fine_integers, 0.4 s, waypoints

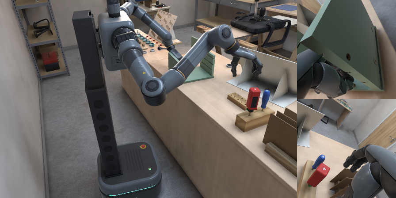R 558 -422 339, 12 -3 -99, 96 -26 13, 67, tips 17 5 124, 27 88 125, 6 88 124, -16 89 121. L 488 324 51, 1 1 -100, -55 84 0, 0, tips 17 -41 123, 24 -49 124, 6 -47 123, -13 -42 57. Base. Camera -35 -1237 814, 15 83 -54, 97 -22 -6
55822,-42216,33856,24196,18407,1195,6658,1657,502,12362,2732,8788,12453,560,8832,12437,-1632,8853,12114,48797,32409,5130,-8912,30029,77,0,1676,-4110,12284,2369,-4943,12409,560,-4738,12296,-1350,-4235,5723,0,0,0

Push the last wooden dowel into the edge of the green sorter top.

55871,-42232,33812,24201,18412,1190,6658,1657,502,12362,2731,8788,12453,560,8833,12437,-1632,8853,12114,48852,32238,5090,-8917,30046,67,56,1776,-4610,12184,2371,-4862,12309,560,-4801,12262,-1359,-4211,5728,1,0,-5
